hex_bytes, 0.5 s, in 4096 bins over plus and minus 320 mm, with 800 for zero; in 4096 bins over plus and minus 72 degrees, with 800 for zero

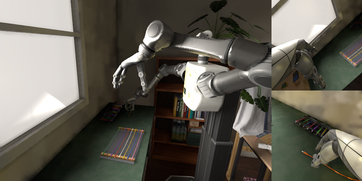R -50 672 1507, 0 95 -33, -100 0 0, 4, tips 17 36 122, 19 66 124, 7 47 80, -11 43 71. L -13 170 628, 0 100 0, 93 0 -37, 104, tips 9 10 133, 25 -112 135, 6 -113 135, -11 -113 131. Base. Camera 718, 1 29 96, 100 -2 0

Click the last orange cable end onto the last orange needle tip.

8918259097C57DA8A4F608008008008008008008008008008008008008008027FF800800800000800800800800800800800800800800800800800800800
